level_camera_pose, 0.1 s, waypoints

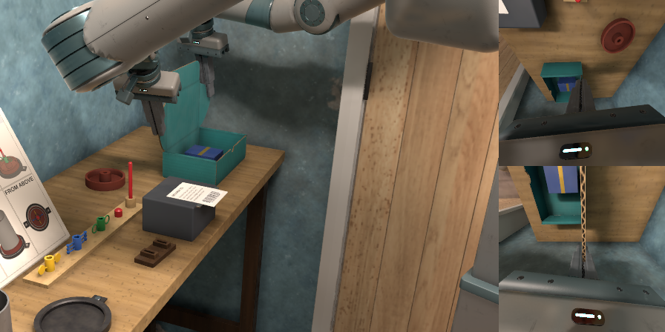R -83 419 1551, 13 96 25, -88 0 47, 2. L -176 437 1272, 9 84 54, -99 0 17, 2. Base. Camera 575, 2 37 93, 100 -6 0
R479605638513596525412500547002 L456609568509584554401500517002 B500500500

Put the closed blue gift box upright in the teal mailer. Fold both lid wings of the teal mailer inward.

R483605635519596518435498576003 L461609568488583554402498480003 B501500500
